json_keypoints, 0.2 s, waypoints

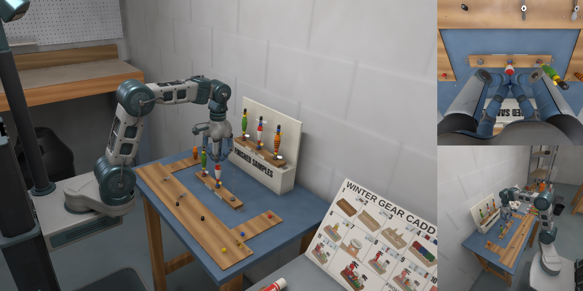R 521 -175 159, 0 0 -100, 70 72 0, 11, tips 0 -14 158, 14 0 158, 0 16 158, -16 0 158. Base. Camera -91 -1057 784, 50 72 -47, 82 -57 1
{"arm": {"points": [520.4, -175.0, 278.7, 510.0, -185.9, 158.7, 531.3, -164.0, 158.8], "thumb": [0.0, -13.9, 157.8], "index": [14.5, 0.0, 157.7], "middle": [0.0, 15.6, 157.7], "ring": [-15.7, 0.0, 157.6]}, "base": [0.0, 0.0, 0.000]}

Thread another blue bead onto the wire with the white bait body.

{"arm": {"points": [508.8, -161.3, 300.6, 494.6, -176.9, 180.6, 523.4, -145.7, 180.7], "thumb": [0.0, -22.0, 157.7], "index": [21.5, 0.0, 157.7], "middle": [0.0, 21.6, 157.7], "ring": [-22.7, 0.0, 157.6]}}
